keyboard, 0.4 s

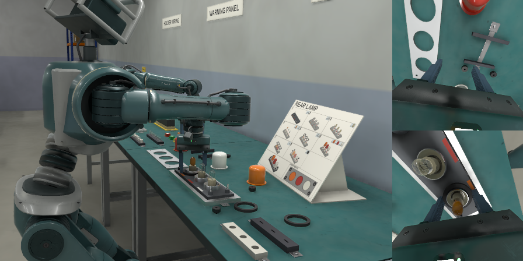R -3 385 1289, 0 100 0, -100 0 -3, 65. L -8 333 1566, 1 100 0, 93 -1 38, 70. Base. Camera 419, 0 19 98, 100 -2 0

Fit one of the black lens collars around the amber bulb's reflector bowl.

R> z11
